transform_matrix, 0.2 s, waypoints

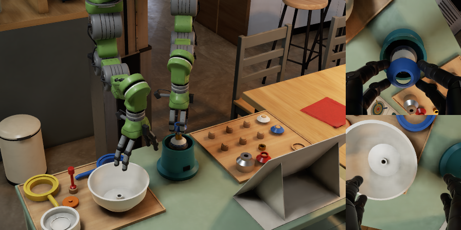R 493 -368 184, 0 0 -100, -14 99 0, 126, tips 18 -74 147, 18 74 147, -18 74 147, -18 -74 147. L 461 -155 195, 0 0 -100, -64 77 0, 43, tips 19 30 146, 18 -29 146, -18 -29 146, -18 29 146. Base. Camera 1540 -1131 1144, -64 56 -53, 65 76 2
right matrix: -0.990 -0.144 0.002 0.493 -0.144 0.990 0.003 -0.368 -0.002 0.003 -1.000 0.184; gripper: 0.126; thumb: 0.018 -0.074 0.147; index: 0.018 0.074 0.147; middle: -0.018 0.074 0.147; ring: -0.018 -0.074 0.147
left matrix: -0.767 -0.642 0.000 0.461 -0.642 0.767 0.001 -0.155 -0.001 0.001 -1.000 0.195; gripper: 0.043; thumb: 0.019 0.030 0.146; index: 0.018 -0.029 0.146; middle: -0.018 -0.029 0.146; ring: -0.018 0.029 0.146
base: 0.000 0.000 0.000

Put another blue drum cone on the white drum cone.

right matrix: -0.990 -0.144 0.002 0.493 -0.144 0.990 0.002 -0.368 -0.002 0.002 -1.000 0.184
left matrix: -0.767 -0.642 0.000 0.461 -0.642 0.767 0.000 -0.155 0.000 0.001 -1.000 0.188; gripper: 0.028; thumb: 0.019 0.026 0.145; index: 0.018 -0.023 0.145; middle: -0.018 -0.023 0.145; ring: -0.018 0.022 0.145
